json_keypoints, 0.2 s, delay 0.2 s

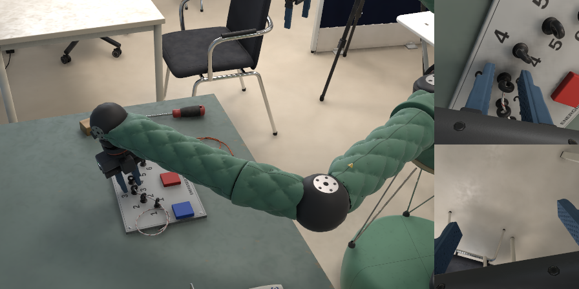R 642 12 990, 0 0 -100, 0 100 0, 110. L 616 857 831, -7 -17 -98, -34 -92 18, 28. Camera -137 1547 1724, 46 -65 -60, -80 -60 4
{"right": {"points": [642.4, 12.6, 1110.0, 642.1, -52.7, 990.2, 642.1, 77.3, 989.9]}, "left": {"points": [624.0, 877.3, 949.4, 607.9, 834.8, 835.8, 624.2, 878.8, 827.1]}}

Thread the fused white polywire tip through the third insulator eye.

{"right": {"points": [640.9, 12.2, 1111.2, 640.6, -53.1, 991.3, 640.6, 76.9, 991.0]}, "left": {"points": [626.8, 877.9, 949.8, 609.8, 833.4, 837.1, 626.1, 877.3, 827.5]}}
